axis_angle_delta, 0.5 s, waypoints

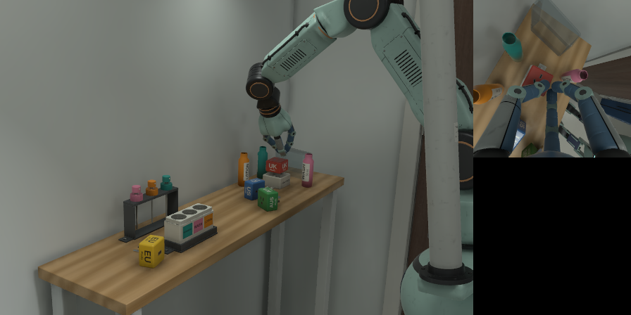R 522 -69 115, 13 -54 -83, -97 -23 0, 3, tips 0 -13 148, 7 4 146, -7 3 146. Camera -473 1055 480, 70 -66 -25, -68 -73 3

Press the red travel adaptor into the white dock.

position: 1.3 -0.1 -0.7; gripper: 0.0; thumb: 0.0 0.7 -0.2; index: -0.2 0.0 -0.1; middle: 0.1 -0.1 -0.1
